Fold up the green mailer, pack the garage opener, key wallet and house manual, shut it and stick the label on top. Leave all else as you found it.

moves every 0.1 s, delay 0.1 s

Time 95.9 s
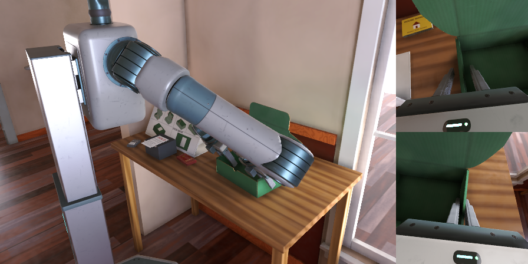C523 R566674512545583533558500419012e547589411 L531674560545583533559500419051e473591613

L499496500
R499499501500500500500 L499481500
L499463501e507480509
L499450501e509473511
L500448498e511471509
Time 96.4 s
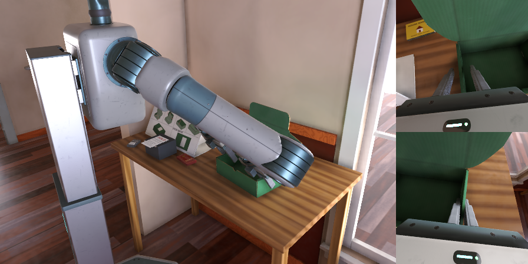C523 R566674512545583533558500419011e548589411 L531664560546583532558500419051e475586616

L512457486496500502500e514477499
L525469472492500504500e519483489
L535479462488501505500e522488481
L538483458487501505500e522491478
L539488458487501505500e521494476
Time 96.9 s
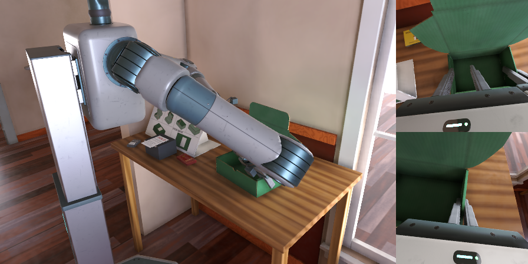C523 R566674512545583533558500419010e548589411 L542650548541589522558494419051e483578611

L540491458486502506500e520496474
L541495459486502506500e519498472
L541498459485503506500e518500470
L541500458485503506500
L542501458485503505500
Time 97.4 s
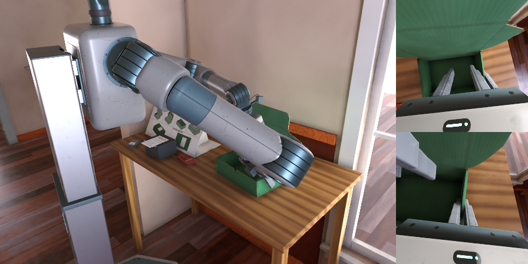C523 R566674512545583533558500419010e548589411 L560648529530595501557483420051e491577597

L541502459486502505500
L539506461487502505500
L530517469489502504500
L520527479492502502500
L509528491
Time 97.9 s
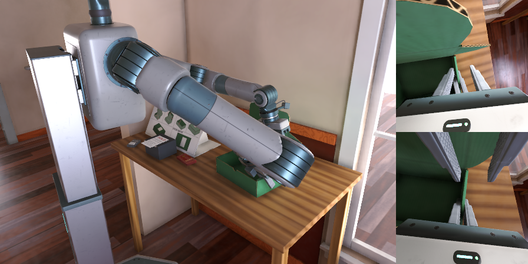C523 R566674512545583533558500419009e548589411 L576653512522596483557473422051e496581580

L503522498e500509488
L499516500
L498514501
L498518501
L498521501
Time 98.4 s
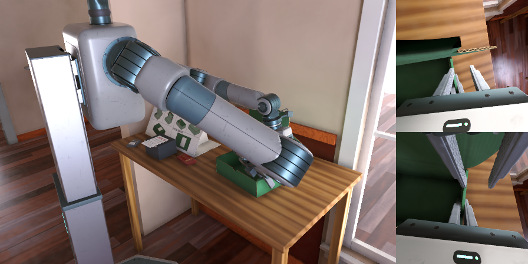C523 R566674512546583532558500419009e548589411 L577658511522596482556472422050e496583577

L498521501
L498520501
hold
hold
L498516501
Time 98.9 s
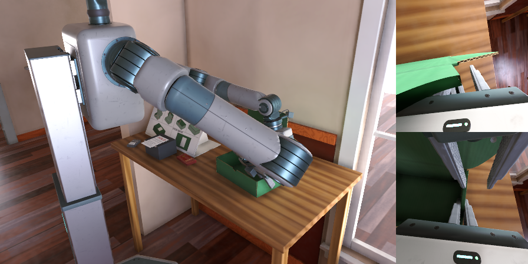C523 R566674512546583533558500419010e548589411 L577659511521596483556474422050e497583575

L497500500
L493483499499499499500
L484469502500499500500
L472461508501498502500e498484528
L456473518504498505500e494487533
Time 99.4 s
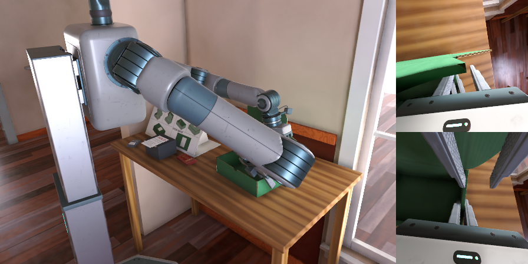C523 R566674512545583533558500419010e548589411 L573651512520596483557474422051e496580582

L445489524505497508500e489494534
L439500528506496509500e486501533
L438503530506496510500e484502532
L437503531506496509500
L437503532506497509500
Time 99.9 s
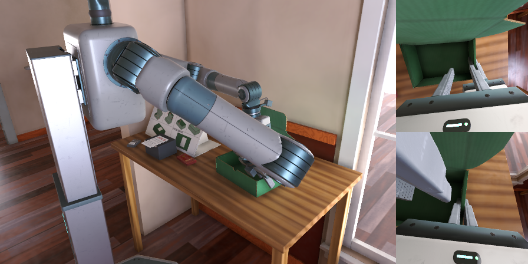C523 R566674512545583533558500419010e548589411 L548649524510599492564488424051e490579598

L438503533505497508500
L439502534504496507500
L440502535504496505500e472503537
L441502536503496504500e469502538
L443503537502497503500e465501539
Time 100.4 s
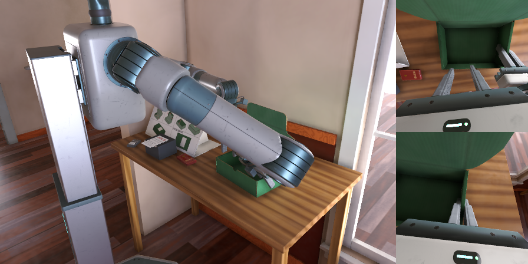C523 R566674512545583533558500419010e548589411 L523650540503600499568497427051e479581614

L444502537501497503500e460502540
L444502538501497502500e457501540
L444502538500497501500e453500539
L445502538500497501500
L448501536500497501500
